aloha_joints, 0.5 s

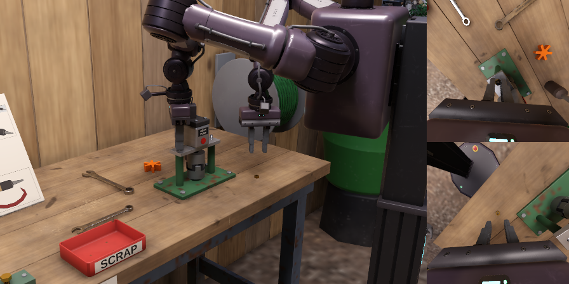R joints 115 23 -122 132 -59 3 -110, 308 -80 93, 0 0 -100, 83 56 0, 28. L joints 110 26 -114 102 -71 14 20, 467 97 132, 0 0 -100, 59 -81 0, 12. Torso joints 753. Base. Camera -168 1164 578, 42 -84 -33, -89 -45 1
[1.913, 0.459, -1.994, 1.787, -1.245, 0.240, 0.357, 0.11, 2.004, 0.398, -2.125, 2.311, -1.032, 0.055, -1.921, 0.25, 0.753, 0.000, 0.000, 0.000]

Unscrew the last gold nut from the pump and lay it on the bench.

[1.912, 0.461, -1.994, 1.785, -1.246, 0.239, 1.532, 0.00, 2.003, 0.397, -2.126, 2.310, -1.031, 0.053, -1.922, 0.25, 0.753, 0.000, 0.000, 0.000]
